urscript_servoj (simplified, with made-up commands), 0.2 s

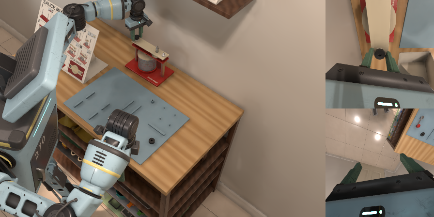R joints 110 25 -69 94 -77 115 -106, 418 -112 398, 0 1 -100, 0 100 1, 110. L joints 61 91 -54 60 91 -89 104, 282 767 183, 0 0 -100, -71 -70 0, 35. Torso joints 515. Base. Camera 582 -729 1450, -6 63 -77, 99 15 5
right: servoj([1.9131, 0.4412, -1.2021, 1.6367, -1.3371, 1.9990, -1.8564])
right: rq_move(0)
left: servoj([1.0598, 1.5811, -0.9503, 1.0441, 1.5919, -1.5492, 1.8134])
left: rq_move(173)
set_torso([0.515])
set_base([0.000, 0.000, 0.0000])

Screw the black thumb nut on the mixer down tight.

left: servoj([1.0460, 1.5817, -0.9374, 1.0442, 1.5934, -1.5483, 2.2843])
set_base([0.000, 0.000, -0.0003])
